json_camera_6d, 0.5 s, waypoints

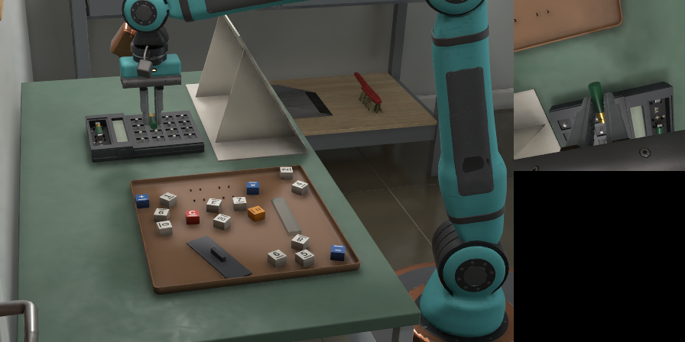R -204 -104 1668, -2 89 46, -97 9 -22, 13. Base. Camera 791, 2 -89 -46
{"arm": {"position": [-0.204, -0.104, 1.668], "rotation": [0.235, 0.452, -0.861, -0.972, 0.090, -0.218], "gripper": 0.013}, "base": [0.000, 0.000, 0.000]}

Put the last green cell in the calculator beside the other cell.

{"arm": {"position": [-0.301, -0.115, 1.735], "rotation": [0.224, 0.459, -0.860, -0.974, 0.083, -0.209], "gripper": 0.000}, "base": [0.000, 0.000, 0.000]}
